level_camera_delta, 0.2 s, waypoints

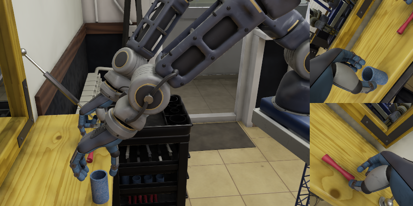R -168 422 712, 1 98 -19, -100 0 -5, 12, tips 13 22 104, 13 58 105, 5 36 62, -8 34 55. L -115 384 507, 0 100 -1, 100 0 -5, 43, tips 13 -12 105, 18 -67 105, 4 -68 105, -10 -68 102. Camera 457, 0 42 91, 100 0 0

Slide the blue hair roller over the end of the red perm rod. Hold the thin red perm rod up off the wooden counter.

R500514499500500500496t500504499i500497499m500501500r500500499 L500515500500500499501t500501500i500500500m500501499r500501500
